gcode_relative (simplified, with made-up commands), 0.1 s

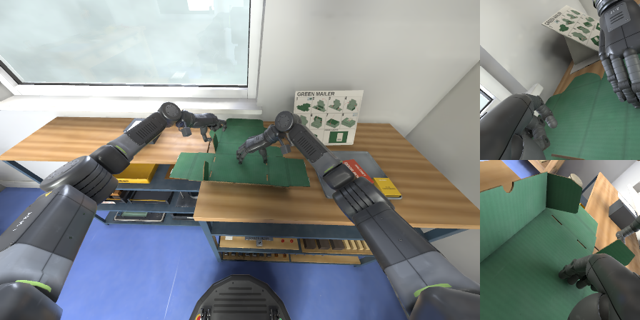R 583 -52 15, 6 2 -100, 1 100 3, 93, tips 13 -8 124, 21 100 125, 3 100 124, -13 101 122, -28 100 105. L 687 102 70, 18 -30 -94, -49 80 -35, 36, tips 15 -11 112, 15 -82 114, 6 -43 74, -10 -40 66, -22 -39 59. Base. Head 0 42. Camera 123 1 519, 68 0 -73, 0 -100 0

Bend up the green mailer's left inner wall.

T1 G91 G1 X0.0 Y0.0 Z0.0 A0.0 B0.0 C0.0 S90.1
T2 G91 G1 X0.0 Y0.0 Z0.0 A0.0 B0.0 C0.0 S36.1
